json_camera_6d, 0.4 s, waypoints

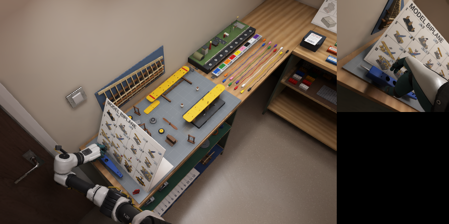R -362 225 1248, 19 43 88, 67 -72 21, 49, tips 15 15 125, 24 79 126, 6 79 126, -10 40 66, -21 39 60. Base. Camera 2071, -4 -57 -82
{"arm": {"position": [-0.362, 0.225, 1.248], "rotation": [-0.721, -0.549, 0.423, 0.666, -0.716, 0.207], "gripper": 0.049, "thumb": [0.015, 0.015, 0.125], "index": [0.024, 0.079, 0.126], "middle": [0.006, 0.079, 0.126], "ring": [-0.010, 0.040, 0.066], "little": [-0.021, 0.039, 0.060]}, "base": [0.000, 0.000, 0.000]}

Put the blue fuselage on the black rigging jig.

{"arm": {"position": [-0.349, 0.245, 1.285], "rotation": [-0.709, -0.557, 0.432, 0.678, -0.707, 0.202], "gripper": 0.049, "thumb": [0.015, 0.015, 0.125], "index": [0.024, 0.078, 0.126], "middle": [0.006, 0.079, 0.126], "ring": [-0.010, 0.040, 0.066], "little": [-0.021, 0.039, 0.060]}, "base": [0.000, 0.000, 0.000]}
